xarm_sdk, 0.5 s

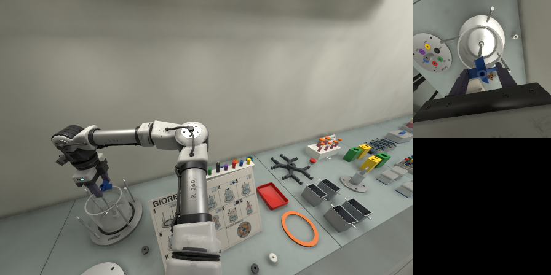R 706 232 240, -1 1 -100, 99 -16 -1, 59. Base. Camera 253 -31 696, 78 -28 -56, -34 -94 0
arm.set_servo_cartesian([706.1, 231.7, 240.3, -179.2, -0.2, 80.8])
arm.set_gripper_position(453)
base.move(0.0, 0.0, 0.0)

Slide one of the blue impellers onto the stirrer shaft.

arm.set_servo_cartesian([708.5, 256.3, 217.1, -179.7, -0.5, 80.8])
arm.set_gripper_position(376)
base.move(0.0, 0.1, 0.0)
